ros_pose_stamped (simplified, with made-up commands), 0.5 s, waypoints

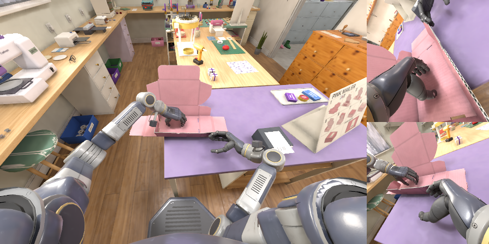R 386 -148 857, 4 88 -47, 100 -4 0, 60, tips 15 9 124, 21 85 125, 4 85 125, -12 85 122, -27 87 109. L 534 32 818, 14 -2 -99, -3 100 -2, 60, tips 15 -9 124, 21 -84 126, 4 -84 125, -13 -85 122, -28 -87 109. Base. Head -2 51. Camera 105 0 1376, 63 -2 -78, -3 -100 0
right_pose: {position: {x: 0.3858, y: -0.1479, z: 0.8568}, orientation: {x: -0.620, y: -0.592, z: -0.371, w: 0.356}}
right_gripper: {position: 0.0603}
right_thumb: {thumb_x: 0.0154, thumb_y: 0.0095, thumb_z: 0.1239}
right_index: {index_x: 0.0205, index_y: 0.0851, index_z: 0.1251}
right_middle: {middle_x: 0.0041, middle_y: 0.0845, middle_z: 0.1253}
right_ring: {ring_x: -0.0121, ring_y: 0.0851, ring_z: 0.1216}
right_little: {little_x: -0.0275, little_y: 0.0873, little_z: 0.1091}
left_pose: {position: {x: 0.5337, y: 0.0319, z: 0.8180}, orientation: {x: -0.016, y: 0.997, z: -0.009, w: 0.070}}
left_gripper: {position: 0.0597}
left_thumb: {thumb_x: 0.0149, thumb_y: -0.0092, thumb_z: 0.1242}
left_index: {index_x: 0.0211, index_y: -0.0837, index_z: 0.1258}
left_middle: {middle_x: 0.0040, middle_y: -0.0840, middle_z: 0.1253}
left_ring: {ring_x: -0.0129, ring_y: -0.0846, ring_z: 0.1217}
left_little: {little_x: -0.0276, little_y: -0.0869, little_z: 0.1092}
base: {forward: 0.0000, left: 0.0000, turn_left: 0.000}
head: {pan: -0.027, tilt: 0.896}

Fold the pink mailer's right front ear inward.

right_pose: {position: {x: 0.4438, y: -0.1192, z: 0.8554}, orientation: {x: -0.619, y: -0.594, z: -0.371, w: 0.355}}
right_gripper: {position: 0.0564}
right_thumb: {thumb_x: 0.0154, thumb_y: 0.0135, thumb_z: 0.1239}
right_index: {index_x: 0.0214, index_y: 0.0830, index_z: 0.1250}
right_middle: {middle_x: 0.0041, middle_y: 0.0831, middle_z: 0.1252}
right_ring: {ring_x: -0.0121, ring_y: 0.0821, ring_z: 0.1216}
right_little: {little_x: -0.0275, little_y: 0.0840, little_z: 0.1091}
left_pose: {position: {x: 0.5333, y: 0.0322, z: 0.8056}, orientation: {x: -0.015, y: 0.998, z: -0.002, w: 0.066}}
left_gripper: {position: 0.0596}
left_thumb: {thumb_x: 0.0169, thumb_y: -0.0118, thumb_z: 0.1251}
left_index: {index_x: 0.0220, index_y: -0.0885, index_z: 0.1257}
left_middle: {middle_x: 0.0040, middle_y: -0.0841, middle_z: 0.1253}
left_ring: {ring_x: -0.0128, ring_y: -0.0848, ring_z: 0.1217}
left_little: {little_x: -0.0275, little_y: -0.0869, little_z: 0.1092}
base: {forward: 0.0000, left: 0.0005, turn_left: -0.001}
